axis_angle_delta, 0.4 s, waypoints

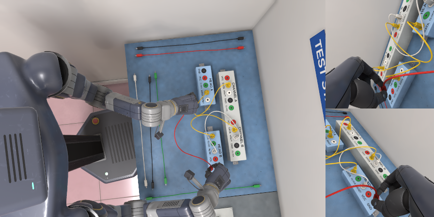R 507 -192 976, -5 13 -99, 93 37 0, 0, tips 15 37 124, 16 59 125, 6 45 63, -10 43 56, -22 42 51. L 487 93 978, 29 46 -84, -92 39 -10, 0, tips 15 -36 124, 16 -58 125, 7 -45 63, -10 -43 56, -22 -42 51. Base. Camera 349 -27 2012, 2 11 -99, 97 -23 0

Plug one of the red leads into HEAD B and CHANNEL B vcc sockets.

right position: 3.9 0.8 -2.8; rotation: 0.85 0.37 0.38 17.4; gripper: 0.0; thumb: 0.3 1.3 -0.4; index: 0.2 -1.4 -0.5; middle: 0.0 -0.1 0.0; ring: 0.0 0.0 0.0; little: 0.1 -0.1 0.1
left position: 2.0 -4.8 1.4; rotation: -0.80 0.09 -0.60 7.5; gripper: 0.0; thumb: 0.2 -1.3 -0.4; index: 0.2 1.3 -0.4; middle: 0.0 0.0 0.0; ring: -0.1 0.1 0.1; little: 0.1 0.0 0.0
base: 0.0 0.0 0.0
